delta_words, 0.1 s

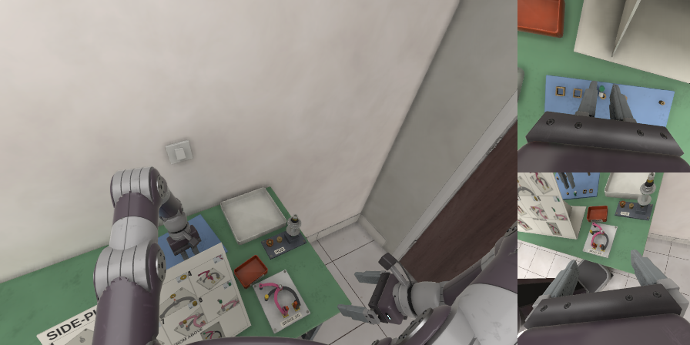R 237 653 239, -55 75 36, 62 7 78, 94. L -230 836 417, 20 94 -28, -82 0 -58, 26. Base. Camera 908, 0 70 72, 100 0 0

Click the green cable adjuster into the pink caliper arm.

L down 10 tipaway 0 B500500500
